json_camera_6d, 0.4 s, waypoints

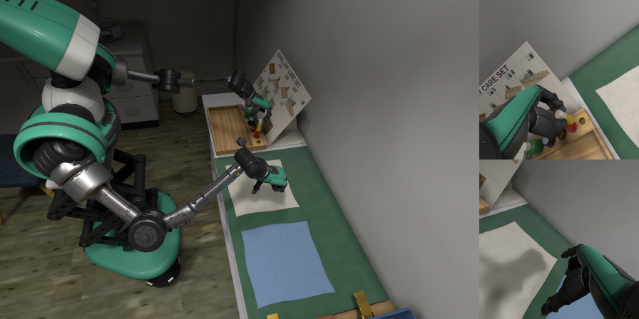R 107 97 883, -4 65 76, 94 -22 24, 72, tips 15 -12 123, 15 105 124, 6 44 75, -10 40 66, -22 39 60. L 88 -165 1081, -5 65 75, -97 14 -18, 10, tips 16 -34 124, 24 -59 125, 7 -59 125, -10 -43 56, -22 -42 51. Base. Camera 863, 5 -65 -76
{"right": {"position": [0.107, 0.097, 0.883], "rotation": [-0.326, -0.723, 0.609, 0.944, -0.221, 0.243], "gripper": 0.072, "thumb": [0.015, -0.012, 0.123], "index": [0.015, 0.105, 0.124], "middle": [0.006, 0.044, 0.075], "ring": [-0.010, 0.040, 0.066], "little": [-0.022, 0.039, 0.060]}, "left": {"position": [0.088, -0.165, 1.081], "rotation": [0.225, 0.743, -0.631, -0.973, 0.140, -0.182], "gripper": 0.010, "thumb": [0.016, -0.034, 0.124], "index": [0.024, -0.059, 0.125], "middle": [0.007, -0.059, 0.125], "ring": [-0.010, -0.043, 0.056], "little": [-0.022, -0.042, 0.051]}, "base": [0.000, 0.000, 0.000]}

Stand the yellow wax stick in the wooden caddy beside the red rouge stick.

{"right": {"position": [0.107, 0.097, 0.884], "rotation": [-0.326, -0.724, 0.608, 0.944, -0.222, 0.243], "gripper": 0.072, "thumb": [0.015, -0.012, 0.123], "index": [0.015, 0.106, 0.124], "middle": [0.006, 0.043, 0.075], "ring": [-0.010, 0.040, 0.066], "little": [-0.021, 0.039, 0.060]}, "left": {"position": [0.092, -0.124, 1.116], "rotation": [0.222, 0.740, -0.634, -0.974, 0.142, -0.176], "gripper": 0.000, "thumb": [0.017, -0.053, 0.117], "index": [0.022, -0.049, 0.122], "middle": [0.006, -0.050, 0.121], "ring": [-0.011, -0.044, 0.056], "little": [-0.021, -0.042, 0.051]}, "base": [0.000, 0.000, 0.000]}
